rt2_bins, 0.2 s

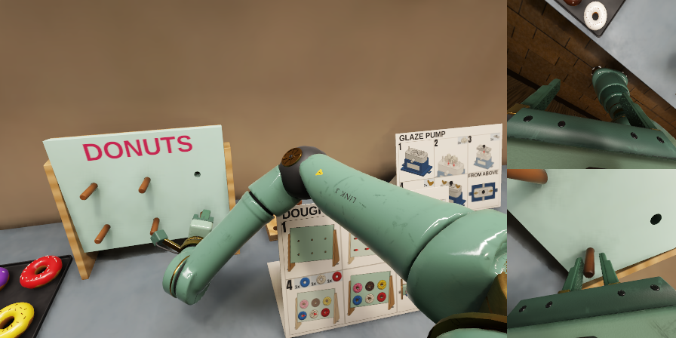R 565 -185 139, 82 -49 -30, 13 -35 93, 29. L 338 310 320, 0 0 -100, 0 -100 0, 110. Base. Head -34 36. Camera 126 -48 628, 67 -45 -59, -56 -83 0

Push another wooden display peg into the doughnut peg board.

0 126 129 129 128 128 128 165 128 128 128 128 128 128 0 128 128 128 128 128
